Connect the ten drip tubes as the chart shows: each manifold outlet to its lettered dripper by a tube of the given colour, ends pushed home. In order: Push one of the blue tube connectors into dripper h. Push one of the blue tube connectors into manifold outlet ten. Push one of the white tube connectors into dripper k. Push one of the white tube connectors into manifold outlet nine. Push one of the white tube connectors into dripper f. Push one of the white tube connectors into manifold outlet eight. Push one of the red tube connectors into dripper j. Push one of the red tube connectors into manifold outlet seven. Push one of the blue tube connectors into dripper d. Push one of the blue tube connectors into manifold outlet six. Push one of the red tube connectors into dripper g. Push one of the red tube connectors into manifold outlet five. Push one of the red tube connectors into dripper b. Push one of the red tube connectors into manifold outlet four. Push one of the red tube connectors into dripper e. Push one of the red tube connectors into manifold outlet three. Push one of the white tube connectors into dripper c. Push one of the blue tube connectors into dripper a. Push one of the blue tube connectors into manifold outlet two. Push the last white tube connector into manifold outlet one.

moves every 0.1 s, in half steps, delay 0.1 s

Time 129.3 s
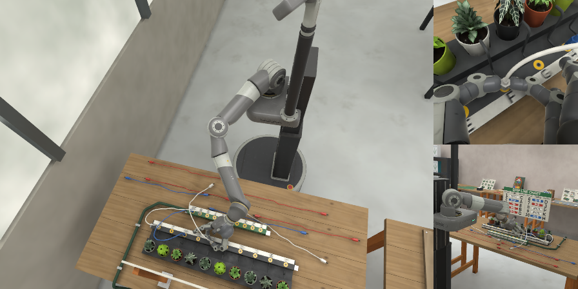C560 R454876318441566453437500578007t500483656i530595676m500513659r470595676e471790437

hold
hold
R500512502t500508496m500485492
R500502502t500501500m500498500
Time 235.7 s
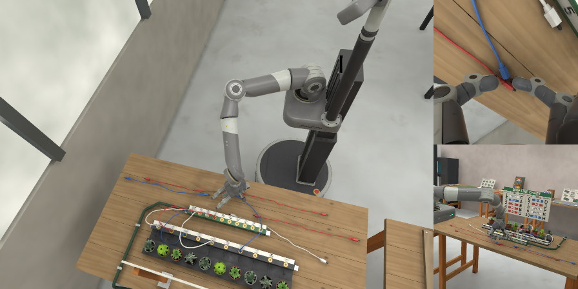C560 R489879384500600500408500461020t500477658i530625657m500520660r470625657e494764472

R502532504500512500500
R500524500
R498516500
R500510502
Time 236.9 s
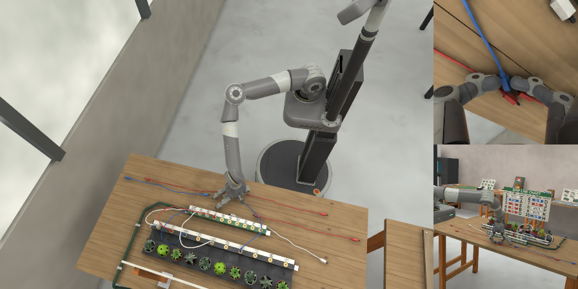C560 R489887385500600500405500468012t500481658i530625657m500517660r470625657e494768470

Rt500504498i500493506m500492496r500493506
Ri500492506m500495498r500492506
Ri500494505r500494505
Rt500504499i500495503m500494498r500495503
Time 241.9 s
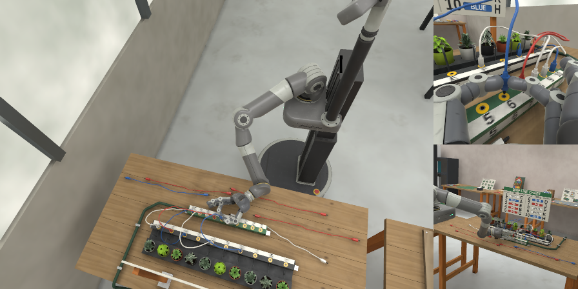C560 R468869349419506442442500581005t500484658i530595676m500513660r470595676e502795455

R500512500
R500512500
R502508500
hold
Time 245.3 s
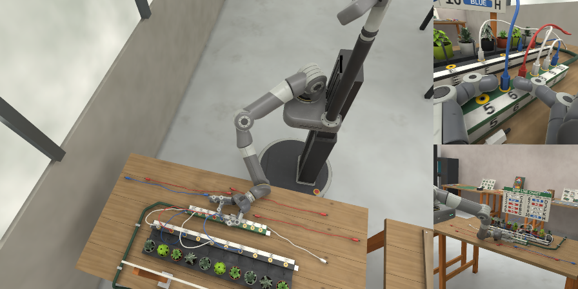C560 R470873350419506442442500581022t500476658i530625657m500521660r470624657e503799455

R529448521502498488500
R529426523505496482500
R525408517507494478500
R522400509507494472500e475376541
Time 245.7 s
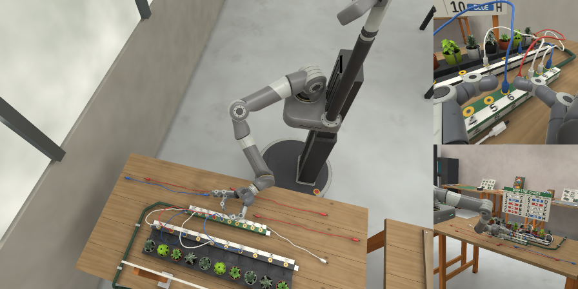C560 R476857355423519440439505579022t500476658i530625657m500521660r470624657e496781464

R532408501509494468500
R550426492509494468500
R572450486509496468500t500501500m500499500
R593474479511496468500
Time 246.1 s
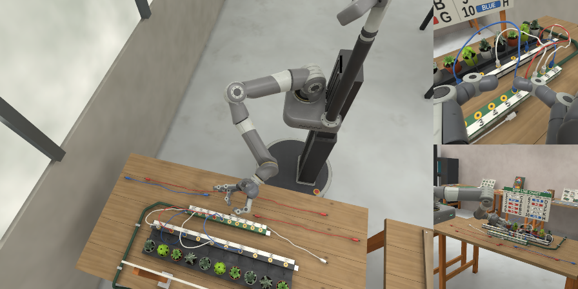C560 R485843354431537438438514578022t500476658i530625657m500521660r470624657e494763469

R607492474511496468500
R613500474511496468500
R615502474511496468500
R615502474511498468500e518488451
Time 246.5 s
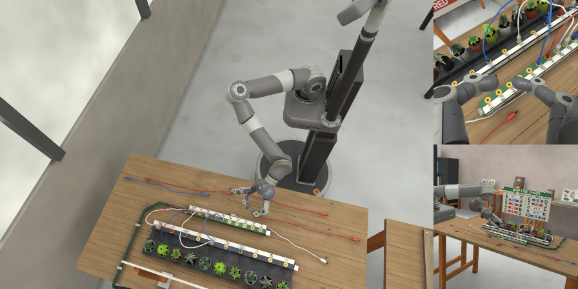C560 R509842349444558440440522577020t500477657i530625657m500520660r470624657e497755463

R615504474513498468500e518494451
R615504474513498468500e520496451
R615504474513500468500e526498445
R615502474513502470500e530498441
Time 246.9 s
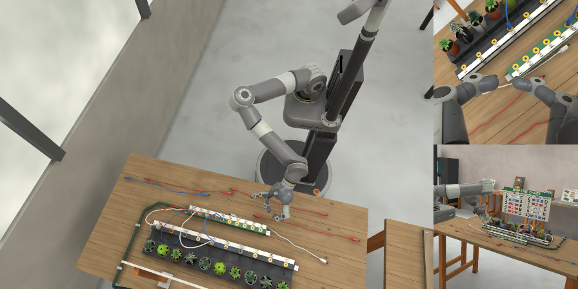C560 R538843343463576447447530580020t500477657i530625657m500520660r470624657e503753449

R615502472513508470500e538500433
R615506472513514472500e545502426
R615508474513516476500e553506422
R613512474513520478500e559510422
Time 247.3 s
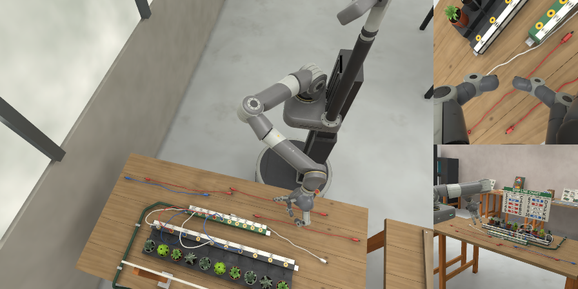C560 R561844338475586456459531586020t500477657i530625657m500520660r470624657e510753437

R613520474513524478500e567512422
R611528474513524480500e571518425
R609532474513524482500e574524431
R609536476513524482500e578530435
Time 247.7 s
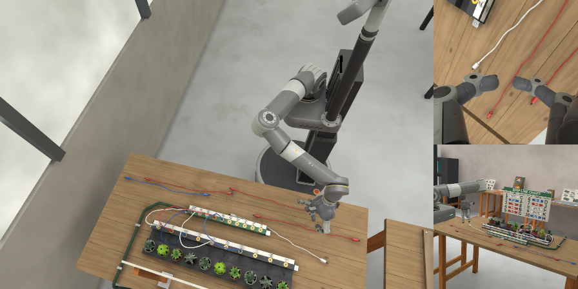C560 R586849333482594470481527594020t500477657i530625657m500520660r470624657e525756419

R609538476513526482500e586534437
R609540476515526483500e588536445
R609540476515526483500e594540449
R609540474516526485500e599544457
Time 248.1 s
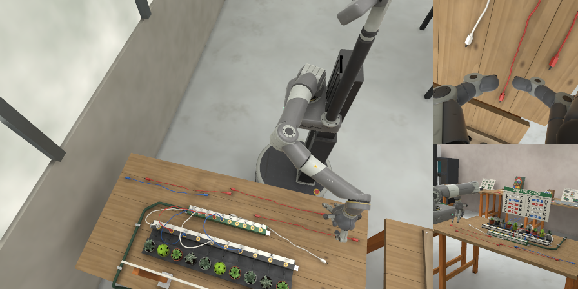C560 R611858328490598485504516599020t500477657i530625657m500520660r470624657e545763405

R599540477514524488500e597544463
R589546481512520488500e591544473
R569548484510516490500e575546483
R548546488506512494500e556542492
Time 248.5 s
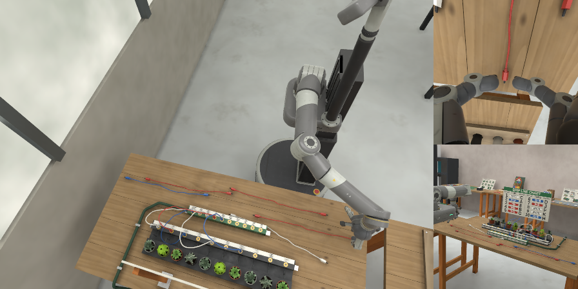C560 R634869324498600499524502597020t500477657i530625657m500520660r470624657e572776397

R526540495502506496500
R508526496500502498500
R500516498
R500506500
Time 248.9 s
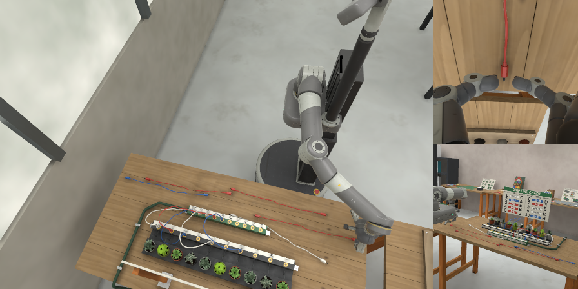C560 R637876323500600501527499596020t500477657i530625657m500520660r470624657e577781396

hold
hold
hold
R500510500
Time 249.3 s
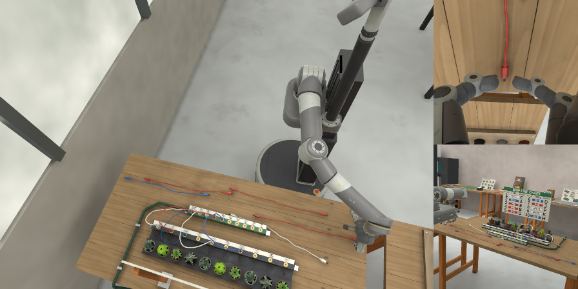C560 R637876323500600500527500596020t500477657i530625657m500520660r470624657e577781396

R500520500
R500530502
R498534500
R498532500
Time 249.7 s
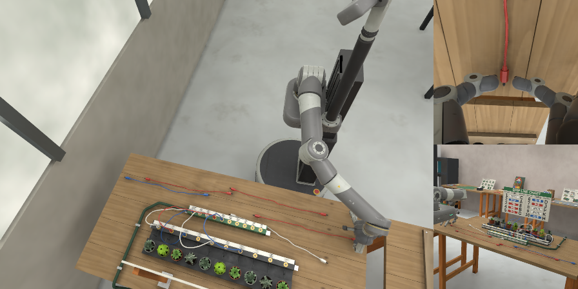C560 R637881323500600500526500596020t500477657i530625657m500520660r470624657e578783396

R500524500498498500500
R500516500
R500510500
hold
